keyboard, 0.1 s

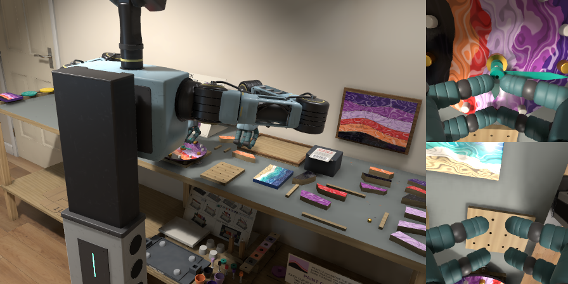R 141 522 1233, 0 100 0, -42 0 -91, 14, tips 19 -15 109, 19 15 109, -19 15 109, -19 -14 109. L -84 579 1393, 0 100 0, 53 0 85, 4, tips 19 10 109, 19 -10 109, -19 -6 108, -19 6 108. Base. Camera 649, 1 38 93, 100 -4 0

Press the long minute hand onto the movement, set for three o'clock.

R> x1 L> f1 s1 x4
